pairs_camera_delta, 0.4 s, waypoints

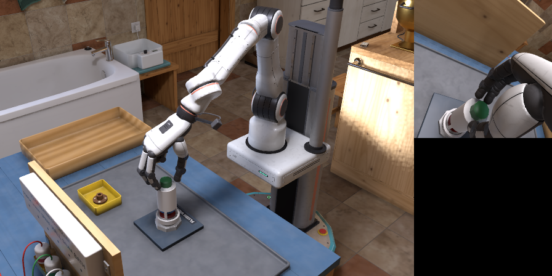R -119 121 1319, 1 85 52, -91 23 -36, 44, tips 21 34 177, 33 99 178, 9 100 178, -14 57 94, -30 55 84. Base. Camera 972, 0 -86 -51

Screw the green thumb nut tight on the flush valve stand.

position x=-1 y=-2 z=+1 rotation rx=-0.6 ry=-24.8 rz=-15.1 grip=-1 thumb thumb_x=+0 thumb_y=-1 thumb_z=+0 middle middle_x=+0 middle_y=+0 middle_z=+0 ring ring_x=+0 ring_y=+0 ring_z=+0 little little_x=+0 little_y=+0 little_z=+0 | base forward=+0 left=+0 turn_left=+0.0
